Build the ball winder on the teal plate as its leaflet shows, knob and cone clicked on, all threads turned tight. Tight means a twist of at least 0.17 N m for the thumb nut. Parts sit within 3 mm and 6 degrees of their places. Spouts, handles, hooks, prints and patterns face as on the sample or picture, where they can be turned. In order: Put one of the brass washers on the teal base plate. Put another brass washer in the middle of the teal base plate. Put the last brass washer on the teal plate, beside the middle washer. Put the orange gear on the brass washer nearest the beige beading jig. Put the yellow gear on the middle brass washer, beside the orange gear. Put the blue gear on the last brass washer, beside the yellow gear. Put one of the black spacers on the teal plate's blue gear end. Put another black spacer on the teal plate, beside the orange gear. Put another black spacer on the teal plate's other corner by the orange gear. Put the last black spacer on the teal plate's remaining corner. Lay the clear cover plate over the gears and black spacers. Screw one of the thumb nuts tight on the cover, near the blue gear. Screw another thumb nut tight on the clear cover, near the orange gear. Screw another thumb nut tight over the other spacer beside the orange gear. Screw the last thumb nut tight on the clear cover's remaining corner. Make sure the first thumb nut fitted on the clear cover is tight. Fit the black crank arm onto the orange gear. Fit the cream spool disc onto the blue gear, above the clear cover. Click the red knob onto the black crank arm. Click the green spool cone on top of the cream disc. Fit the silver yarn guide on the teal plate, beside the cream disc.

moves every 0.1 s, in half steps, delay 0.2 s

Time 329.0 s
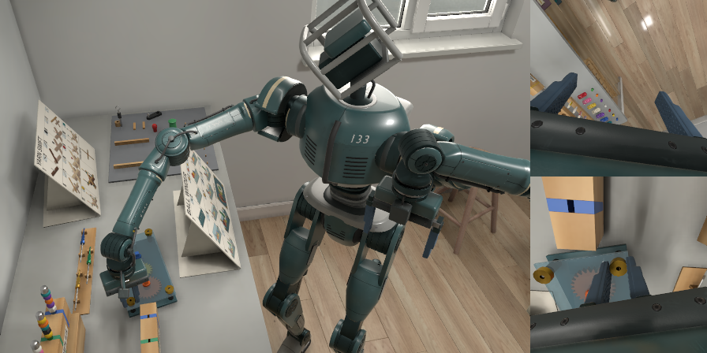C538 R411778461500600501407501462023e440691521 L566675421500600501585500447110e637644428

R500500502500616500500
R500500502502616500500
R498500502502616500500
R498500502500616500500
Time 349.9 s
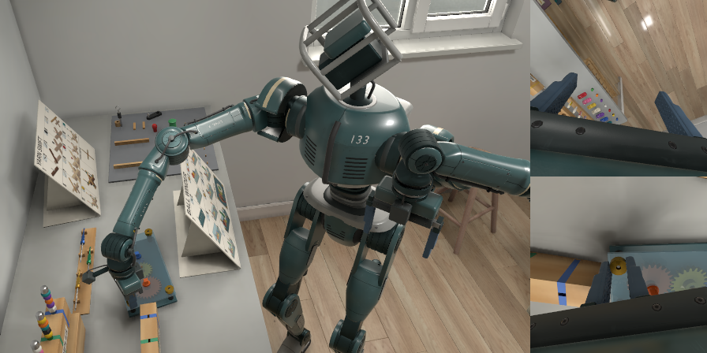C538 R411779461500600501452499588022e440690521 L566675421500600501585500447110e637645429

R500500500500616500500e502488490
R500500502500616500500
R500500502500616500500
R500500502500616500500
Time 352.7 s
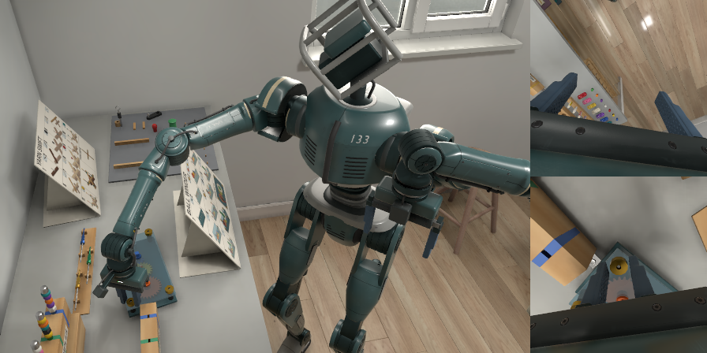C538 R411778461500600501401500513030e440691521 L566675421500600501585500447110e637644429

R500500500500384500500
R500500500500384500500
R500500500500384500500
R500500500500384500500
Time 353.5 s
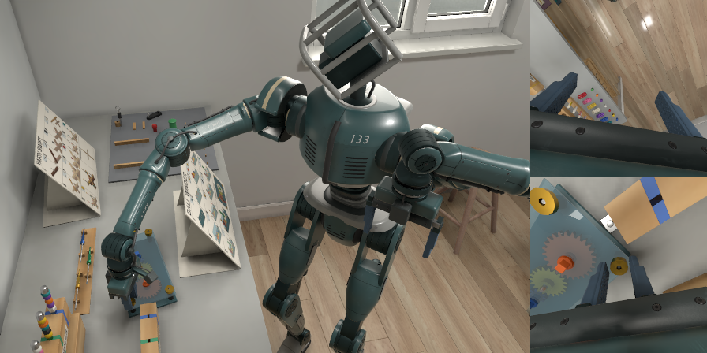C538 R411779461500600501495501400030e440692522 L566675421500600501585500447110e637644429

R500500500500392500500
R500500500500430500500
R500500500500472500500
hold
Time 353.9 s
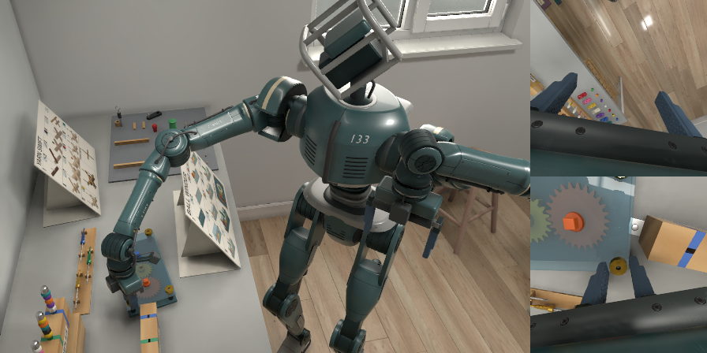C538 R411779461500600501567500426030e440693522 L566675421500600501585500447110e637644428

R500500500502500500471
hold
hold
hold
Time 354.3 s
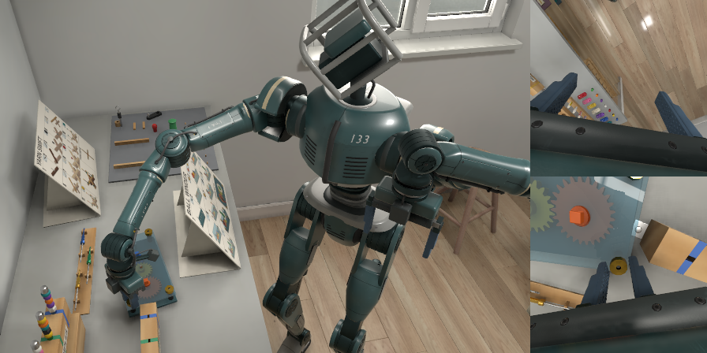C538 R411779461500600501571501430025e440693522 L566675421500600501585500447110e637644428

R500500500500508500500
R500500500500546500500
R500500500498588500500
R500500500498612500500
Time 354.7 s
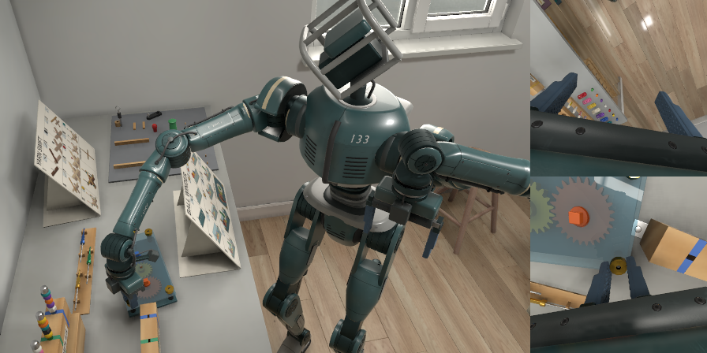C538 R411779461500600501567501426023e440693522 L566675421500600501585500447110e637644428

R500500500500616500500
R500500500500616500500e501490496
R500500500500616500500
R500500500500616500500
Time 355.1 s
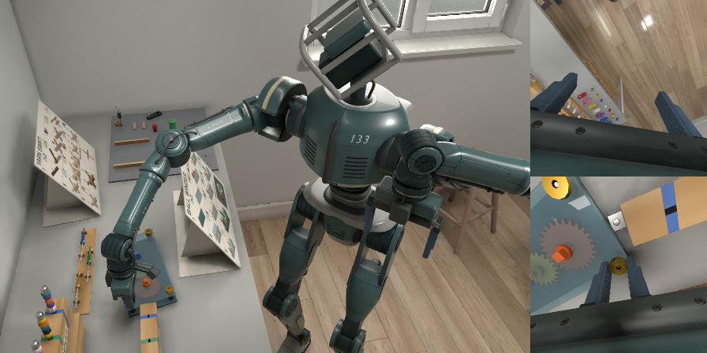C538 R411779461500600501496501400023e440693522 L566675421500600501585500447110e637644428

R500500500500618500500
R500500500500620500500
R500500500500618500500
R500500500500616500500
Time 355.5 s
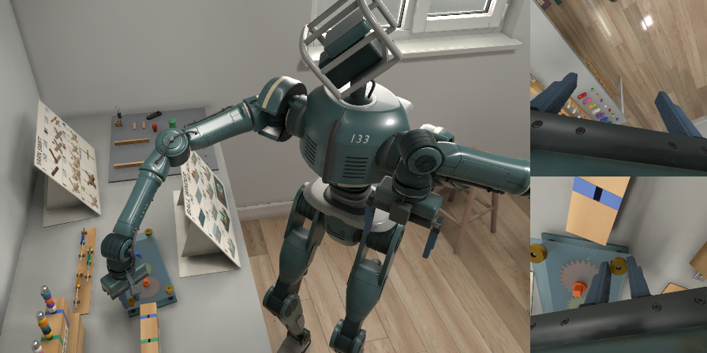C538 R411779461500600501424501435023e440691521 L566675421500600501585500447110e637644428

R500500500500618500500
R500500502500620500500
R500500500500620500500
R500500500500618500500e501488492
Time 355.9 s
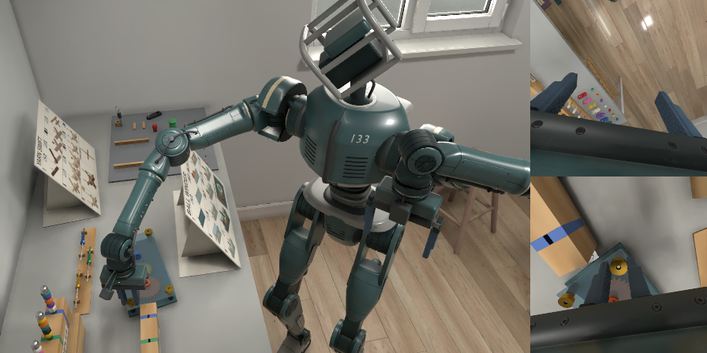C538 R411779461500600501401500512024e440691521 L566675421500600501585500447110e637644428

R500500500500616500500
R500500500500620500500
R500500500500620500500
R500500500502616500500
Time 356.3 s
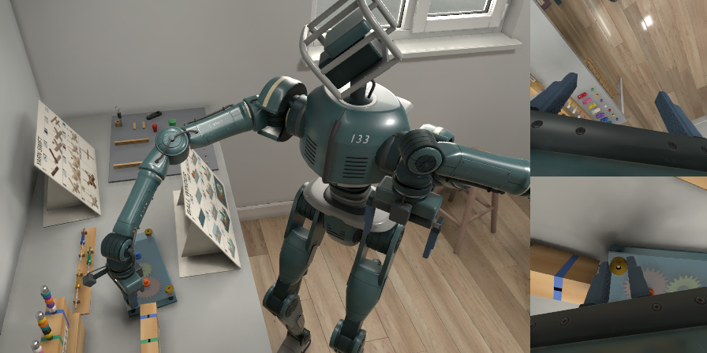C538 R411779461500600501442500582023e440689520 L566675421500600501585500447110e637644428

R500500500502618500500
R500502500500620500500
R500502502500618500500
R500500502500616500500
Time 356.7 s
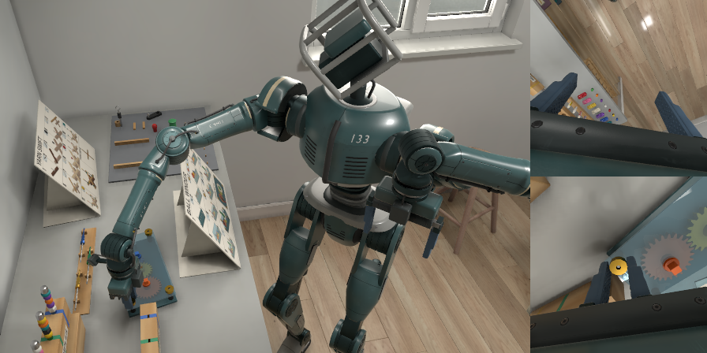C538 R411778461500600501522499598023e441689520 L566675421500600501585500447110e637644428

R500500502502620500500
R500500502502620500500
R500500502500610500510
R500500502500570500508
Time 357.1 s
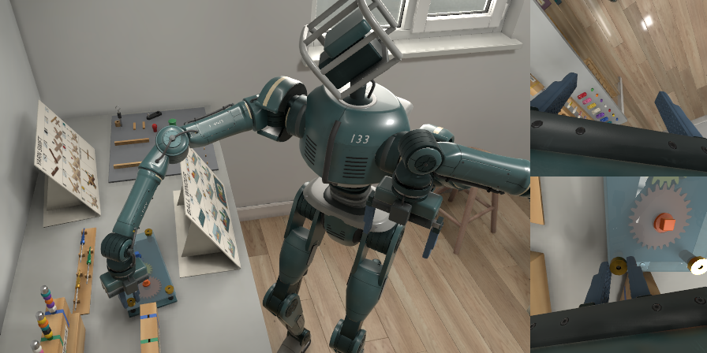C538 R411779461500600501587500550023e440688520 L566675421500600501585500447110e637644428

R500500500500530500500
hold
R500500500500492500500
R500500500500454500500
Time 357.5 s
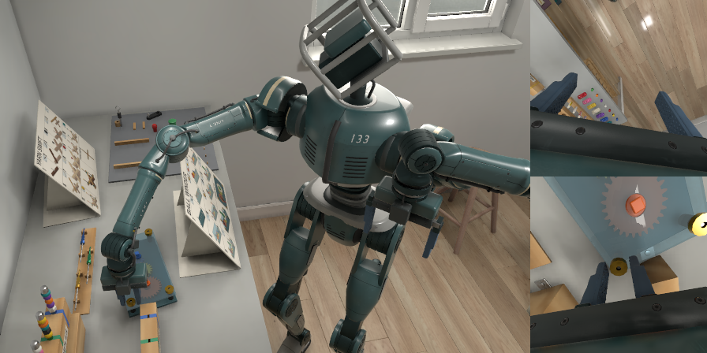C538 R411779461500600501600500510030e441687519 L566675421500600501585500447110e637644428

R500502500500412500500
R500500500500390500500
R500500500500384500500
R500500500500384500500e500500500
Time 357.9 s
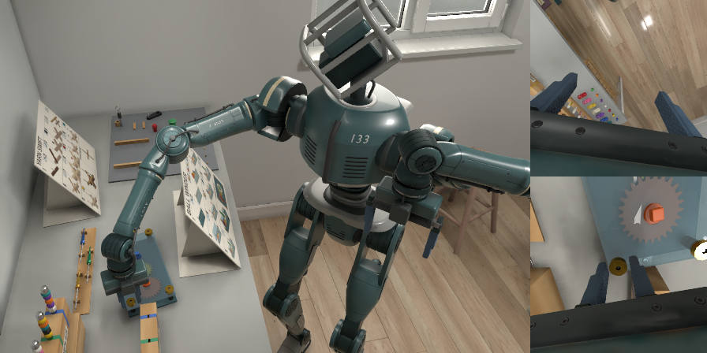C538 R411779461500600501587500549030e441688520 L566675421500600501585500447110e637644428

R500500500500384500500
R500498498500384500500
R500500500500392500500
R500502500500430500500
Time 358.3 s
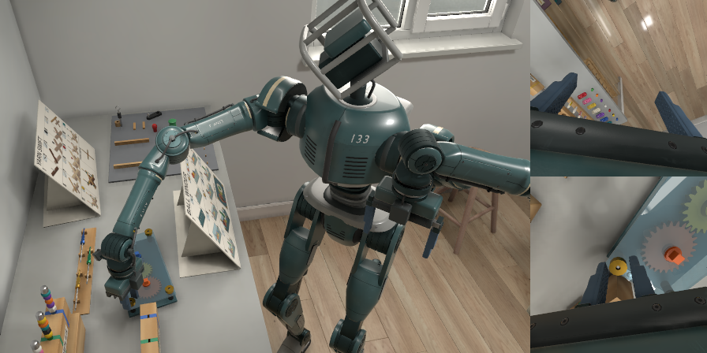C538 R411778461500600501522499597030e440689520 L566675421500600501585500447110e637644428

R500500500500472500500
hold
R500500500500500500470
R500500500
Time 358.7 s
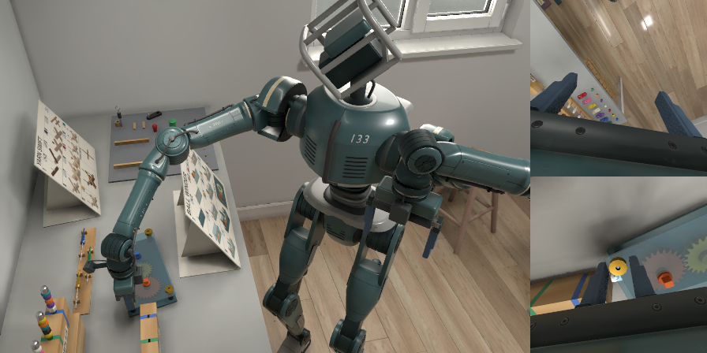C538 R411779461500600501481499598030e440689520 L566675421500600501585500447110e637644428

hold
hold
R500500500500508500500
R500500500500548500500
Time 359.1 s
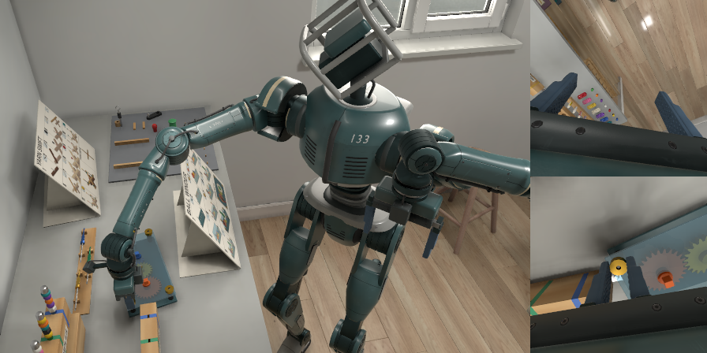C538 R411779461500600501481499598022e440689520 L566675421500600501585500447110e637644428

R500500500500590500500
R500500500500614500500
R500500502500618500500
R500500502500616500500
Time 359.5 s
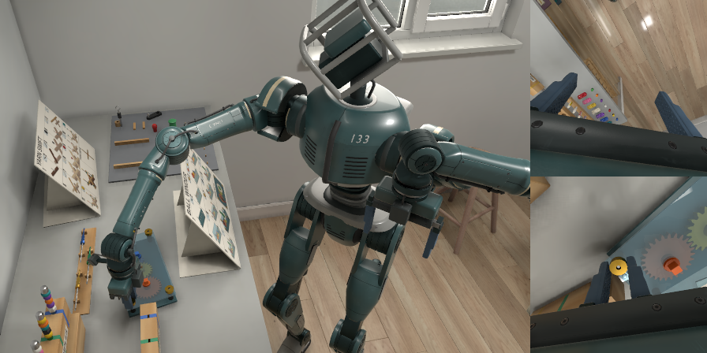C538 R411779461500600501522499598023e440689520 L566675421500600501585500447110e637644428

R500500502502618500500e503492491
R500500502502620500500
R500500502500612500500
R500500502500570500500
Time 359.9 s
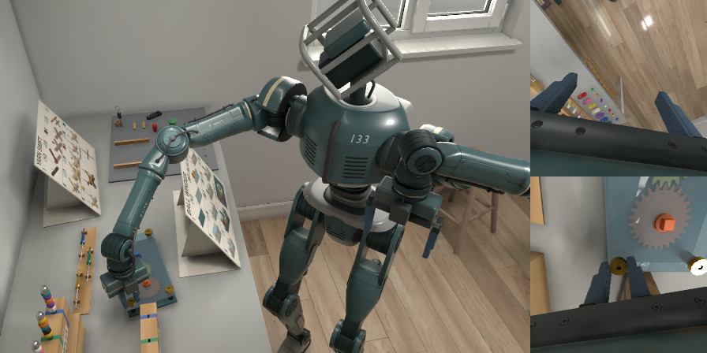C538 R411779461500600501587500550023e440688520 L566675421500600501585500447110e637644428

R500500502500530498500
hold
hold
R502500500500502500510
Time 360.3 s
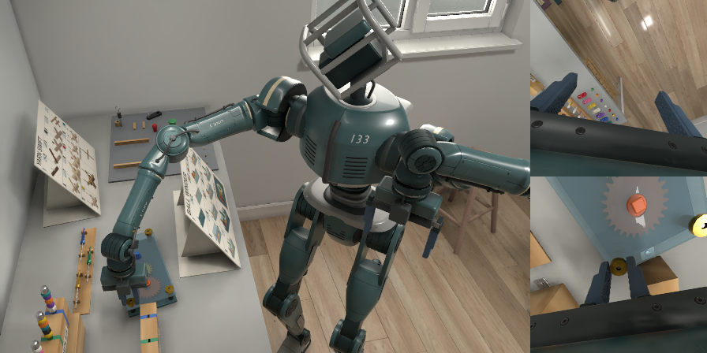C538 R411779461500600501599500511023e441687519 L566675421500600501585500447110e637644428

R502500500500502500509
R500500500
hold
R500498500
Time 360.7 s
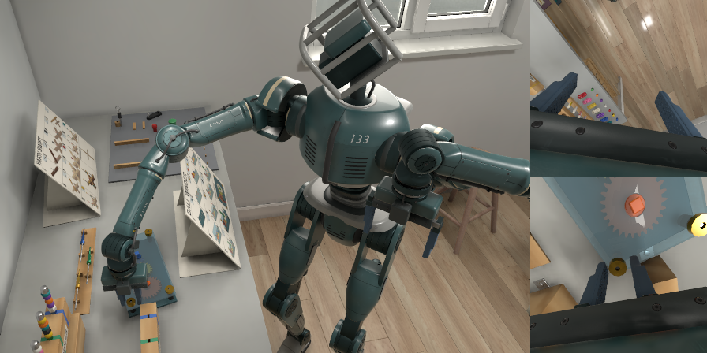C538 R411779461500600501599500510032e441687519 L566675421500600501585500447110e637644428

R500486500
R499470504500498500511
R497450523500486500500
R499442547500472500500
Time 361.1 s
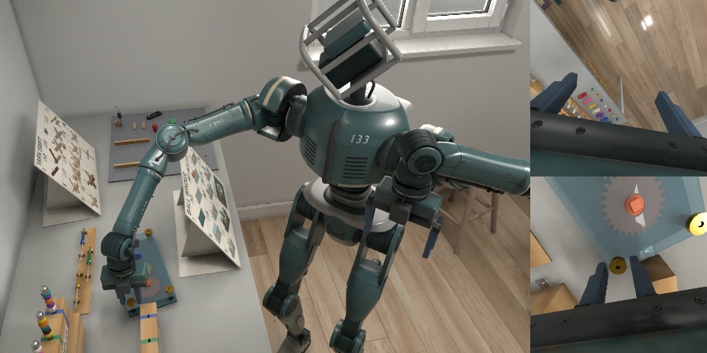C538 R411777461500600501599500510033e440686520 L566675421500600501585500447110e637644428

R495452576500464500500
R496474596502462500500
R493490604502462500500e477488606
R493498604500462500500
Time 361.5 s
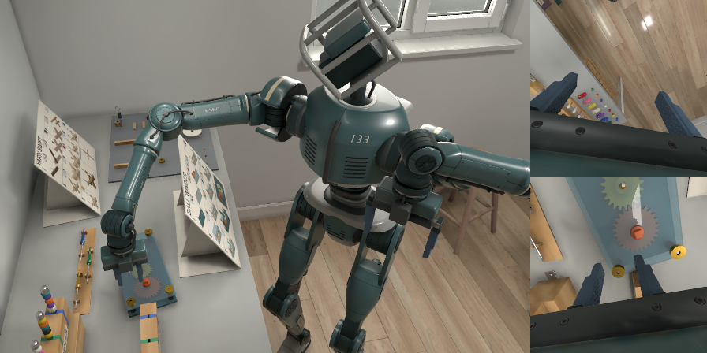C538 R410767473500600501596500530043e435677531 L566675421500600501585500447110e637644428

R494504606500462498500e492510610
R496504606500460498500e499512605
R494504606500462500500
R493504604500462500500
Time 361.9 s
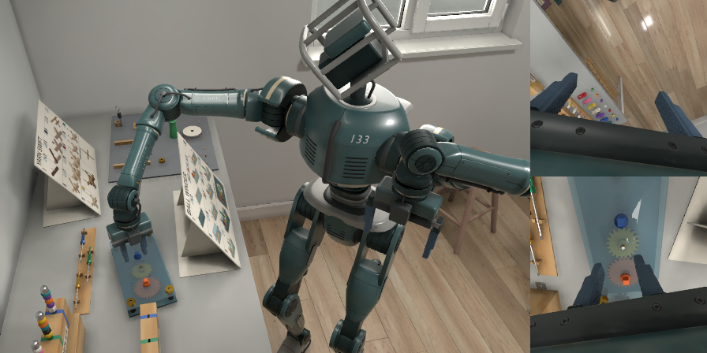C538 R410767495501600501584499555043e432676554 L566675421500600501585500447110e637644428

R495506604502462500500
R495506606502462500500
R495506606500462500500
R494506606500460500500
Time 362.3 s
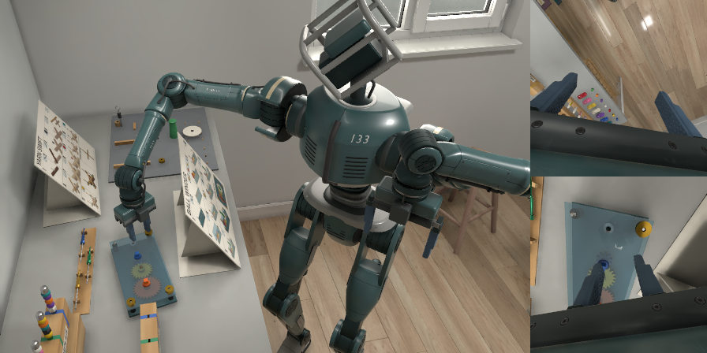C538 R409767517501600501565499576043e434678575 L566675421500600501585500447110e637644428

R494506606500460500500
R496506606502462500500
R495504604502462500500
R493504604500460500500
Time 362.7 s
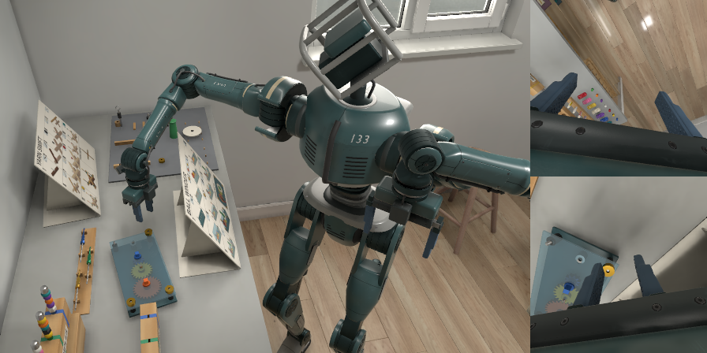C538 R408768539501600501541499591043e442680593 L566675421500600501585500447110e637644428

R494506606500460500500
R494506606500462500500
R493504604500462500500
R493504604500460500500e549508541
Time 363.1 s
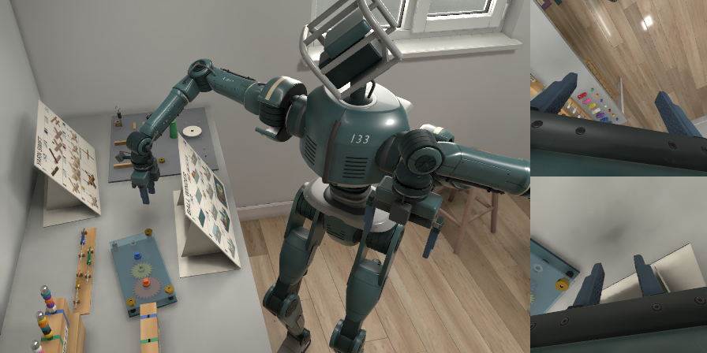C538 R407769561501600501515499599043e453682607 L566675421500600501585500447110e637644428

R494504606500460500500
R495506606500460500500
R495506606502462500500
R493504604500462500500
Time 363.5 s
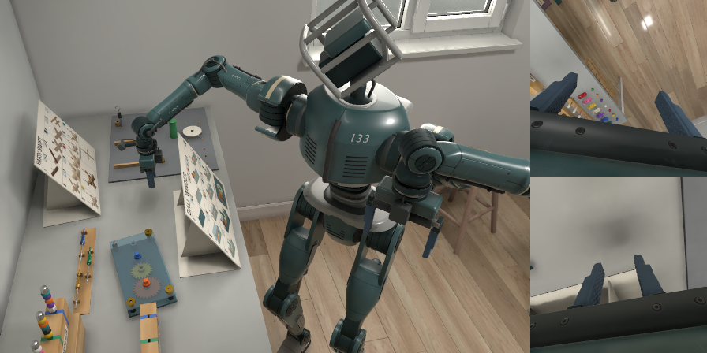C538 R407770584501600500487500599043e463683616 L566675421500600501585500447110e637644428

R493504604500460500500e529510518
R494504606500460500500
R494506606500460502500
R493510604500460502500
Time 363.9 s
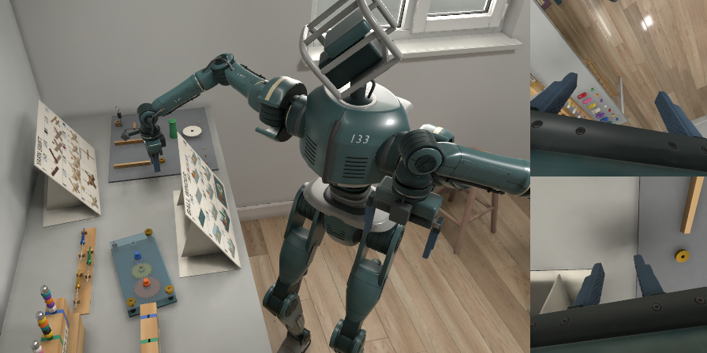C538 R406771606501600500460500592043e469683621 L566676421500600501585500447110e637644428

R496522598502462500500e500522498
R494530584502466500500e495534493
R494536557500474500500e490538489
R496536531500482502500e493530491
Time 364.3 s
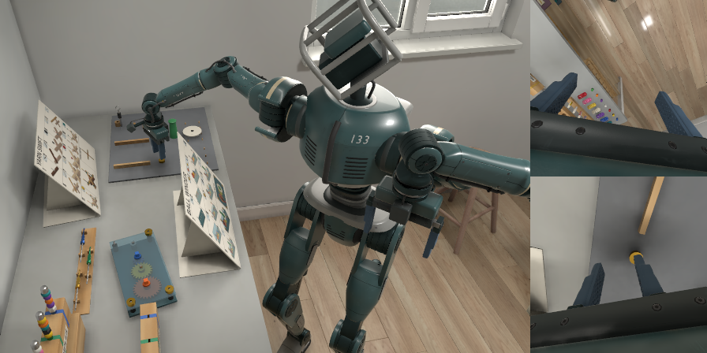C538 R405774627501600501437500578043e472686622 L566675421500600501585500447110e637644429

R499524510502490502500
R500510502502496500500
hold
hold
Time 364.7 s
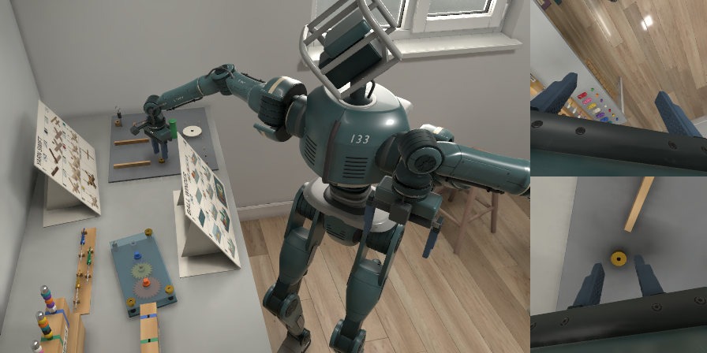C538 R405780633501600501428500570043e470692620 L566675421500600501585500447110e637644428

R500506500500490500500
R500512500500480500500
R500514500500476502500
R500516500500478502500
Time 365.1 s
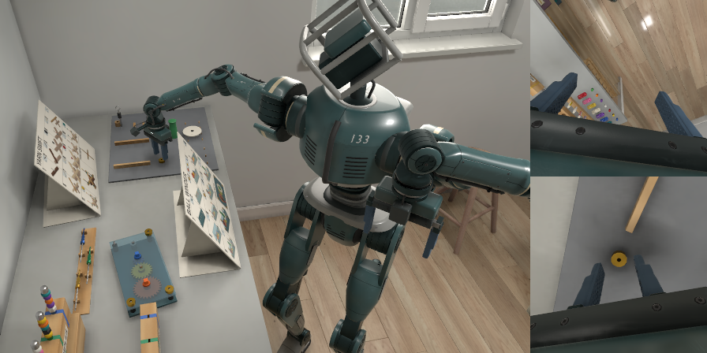C538 R405781633501600501425500566043e470692620 L566675421500600501585500447110e637644428

R500520500500486500500
R500522500
R498518500
R500514500
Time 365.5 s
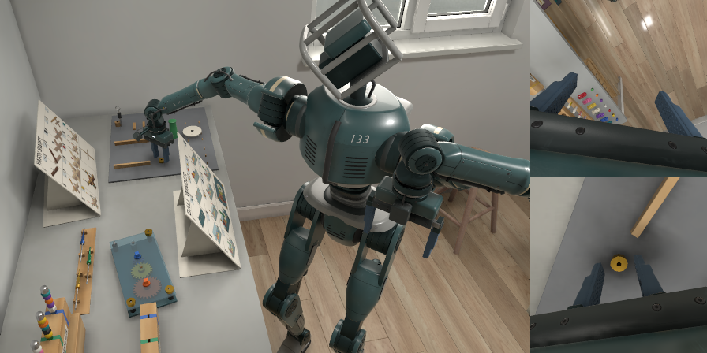C538 R405785633501600501417500556043e469694619 L566675421500600501585500447110e637644428

hold
hold
hold
R500500500500500500460
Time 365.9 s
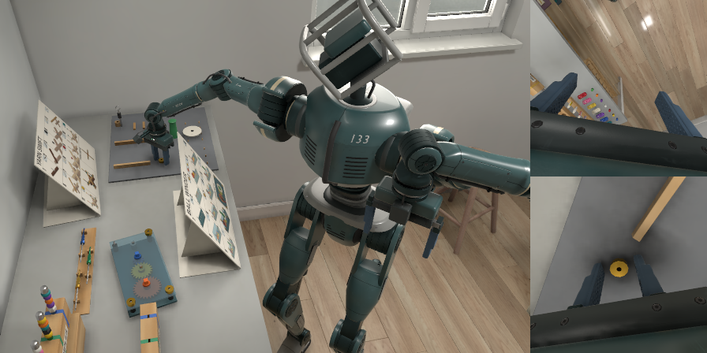C538 R405787633501600501417500556043e468696618 L566675421500600501585500447110e637644428

R500500500500500500460
R500500500500500500460
hold
hold
hold
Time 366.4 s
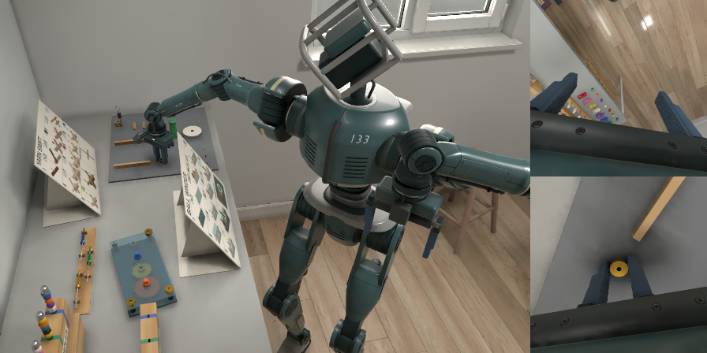C538 R405787633501600501417500556024e468696618 L566675421500600501585500447110e637644428

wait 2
R499470496500490500500
R499438490500480500500
R497420468500470500500e521460521
R493420440500464500500
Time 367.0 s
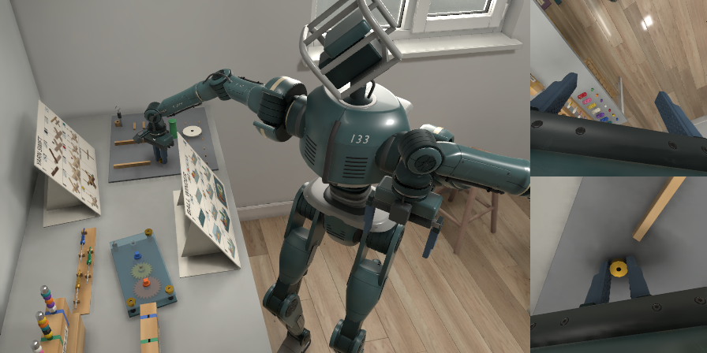C538 R405785632501600501416500554023e469694619 L566675421500600501585500447110e637644428

R487438415500460500500
R485462399500460500500
R484484389500460500500e474492486
R485496387500460498500e467500479
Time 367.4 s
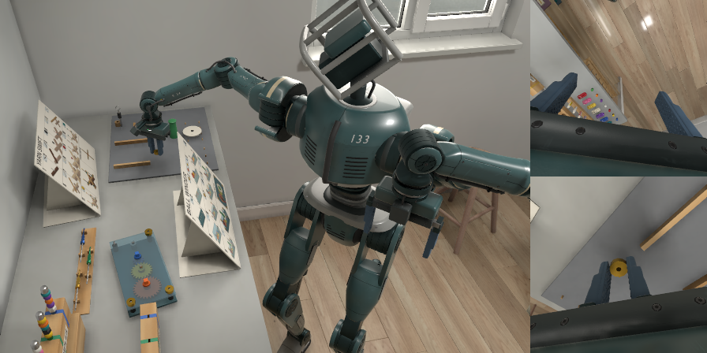C538 R403769621500600501405500532023e472686622 L566675421500600501585500447110e637644428

R485502385498460498500
R483502387498460500500
R483502387500460500500
R485502387500460500500e447496455
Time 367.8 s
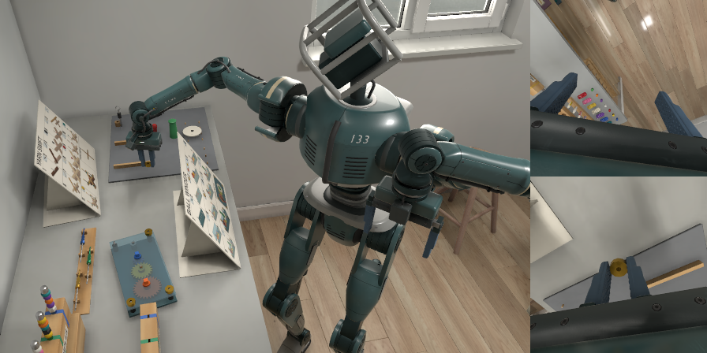C538 R399768598501600501400501504023e465685618 L566675421500600501585500447110e637644429

R485502387500460500500e448496451
R485500387498460500500
R485500387498462500500
R484500389500462500500
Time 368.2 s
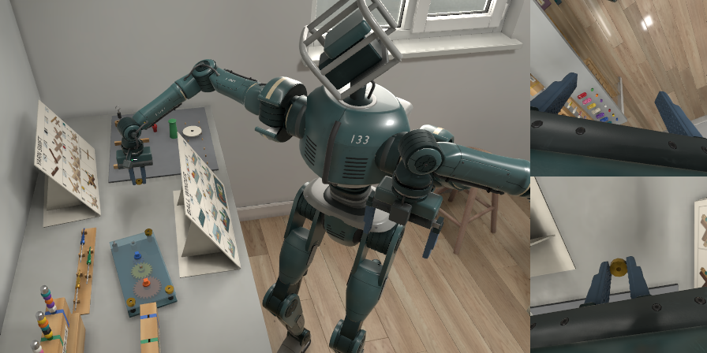C538 R396768575501600501403501475023e454683609 L566676421500600501585500447110e637645429

R484500389500460500500
R485500387500460500500
R485502387500460502500
R485504387498460502500
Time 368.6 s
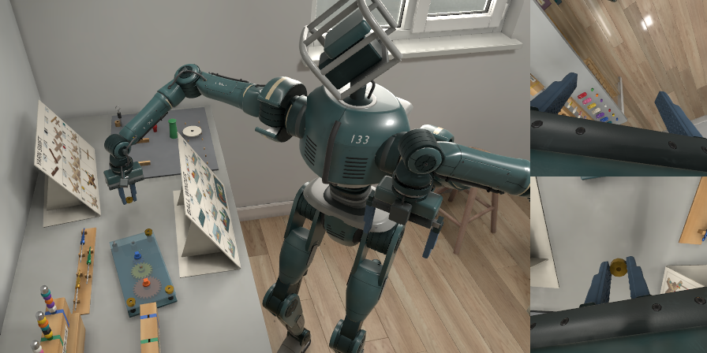C538 R392769551501600501414501448023e442681594 L566675421500600501585500447110e637644429

R484508393498462500500
R486512403500466500500
R489518429500474500500
R495522454500482500500
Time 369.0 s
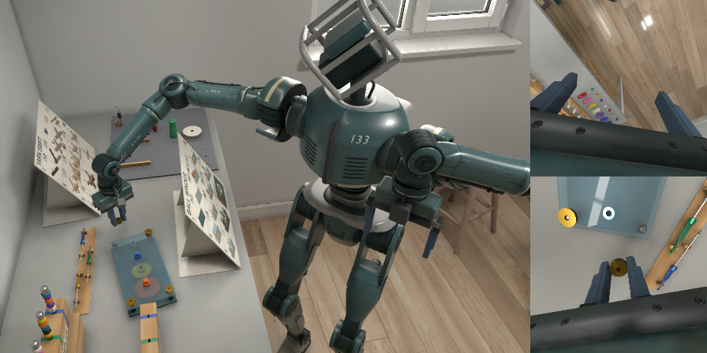C538 R388770528500600501432500426023e434681575 L566675421500600501585500447110e637644429

R497516480
hold
hold
hold
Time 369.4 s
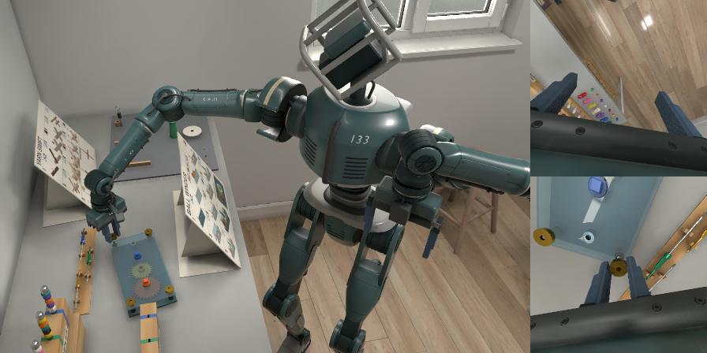C538 R387774517500600501444501417023e432683563 L566675421500600501585500447110e637644429

hold
hold
R498500502
hold
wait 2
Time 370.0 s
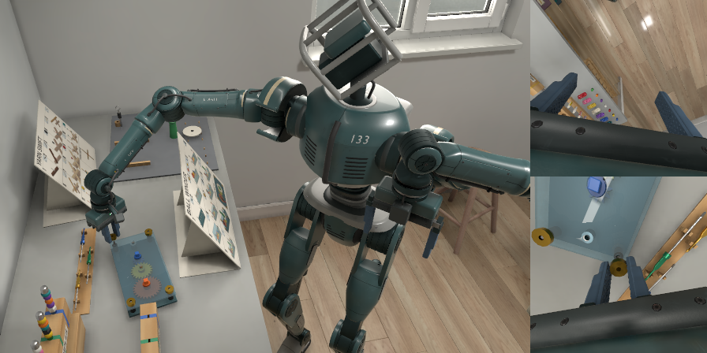C538 R386773517500600501443501418023e432683564 L566675421500600501585500447110e637644429

R500502500
R502506500
R502510498
R502512498
R502510500
R500510500
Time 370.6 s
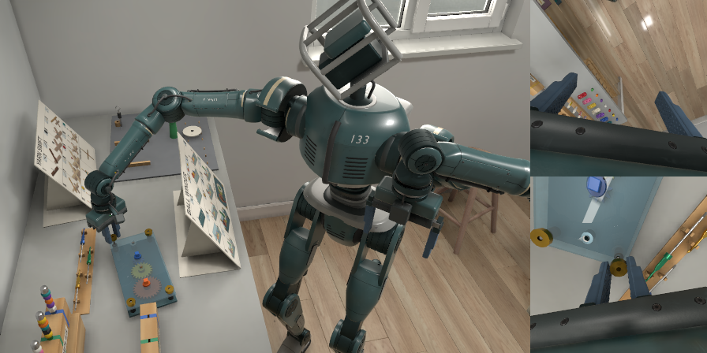C538 R386775517500600501443501418023e432683563 L566675421500600501585500447110e637644429

R500510500
R500510498
R500510500
R500506500
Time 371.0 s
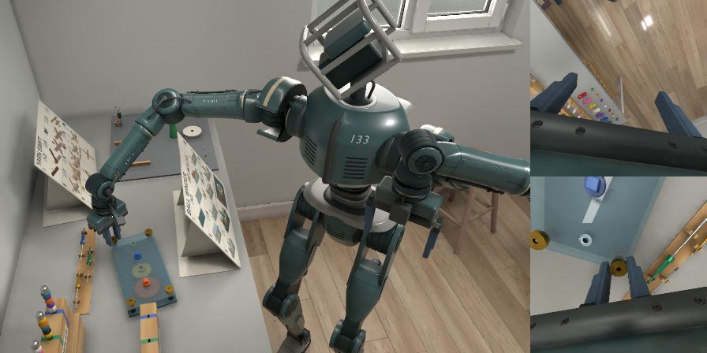C538 R387777517500600501443501418023e432684562 L566675421500600501585500447110e637644429

hold
hold
R500504500500546500500e499496496
R500504500500592500500
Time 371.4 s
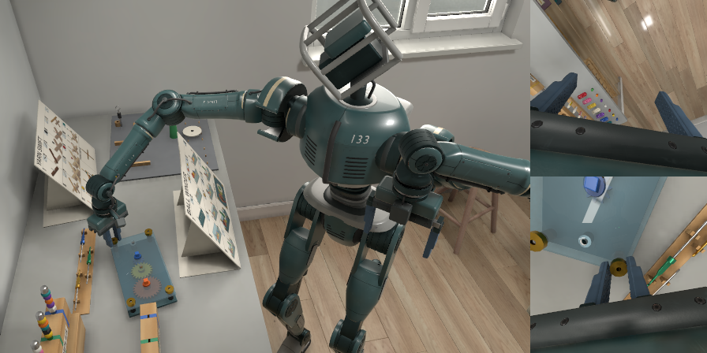C538 R387778517500600501443501418023e432685562 L566675421500600501585500447110e637644429

R500504500500614500500
R500504500500616500500
R500502500500616500500e499494496
R500502500500618500500
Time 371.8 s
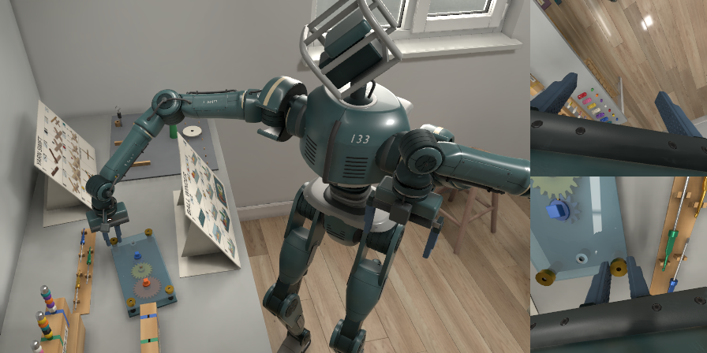C538 R386778517500600501406500465023e432684561 L566675421500600501585500447110e637644428

R500502500500618500500
R500502500498616502500
R500502500500616502500
R500502500500616500500
